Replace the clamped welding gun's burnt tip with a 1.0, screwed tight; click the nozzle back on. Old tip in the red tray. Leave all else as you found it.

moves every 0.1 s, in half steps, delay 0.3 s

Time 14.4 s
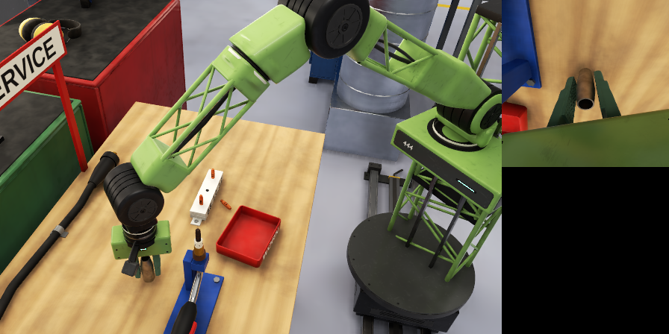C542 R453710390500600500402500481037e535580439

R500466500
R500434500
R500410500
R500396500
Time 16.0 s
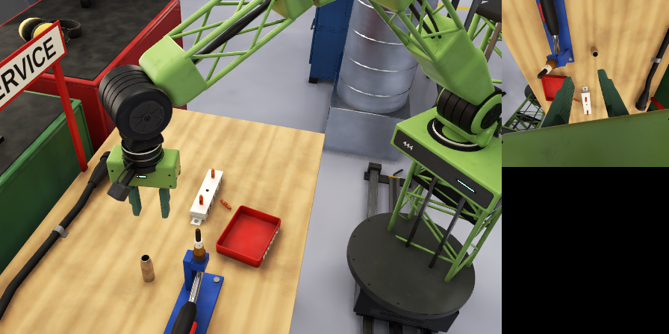C542 R461659389500600499400500507042e554553446

R557524487500552498500
R537538493500536500500
R522548496500520500500
R510544498500510498500
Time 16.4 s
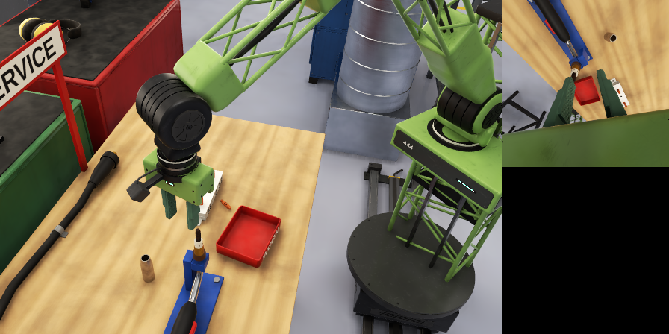C542 R477661385499600499416500554033e562547445

R502532500
R500516500
R500506500500498500480
R500500500
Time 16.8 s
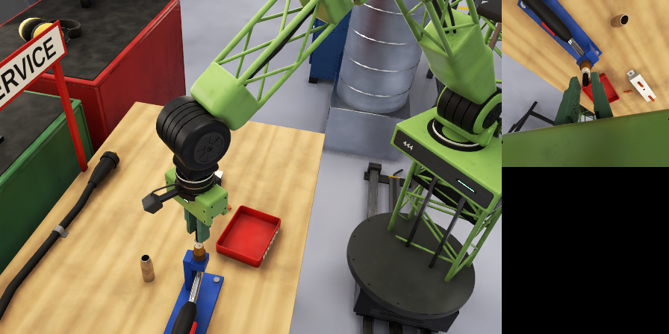C542 R483670384500600499428500569020e563548442

hold
hold
hold
hold
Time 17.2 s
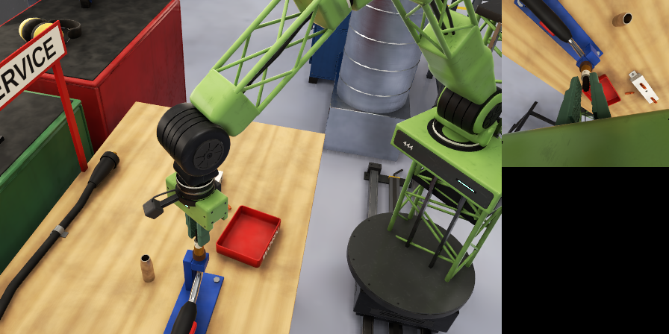C542 R483672384500600499427501569012e562548442

hold
R500498498500500500500
hold
hold
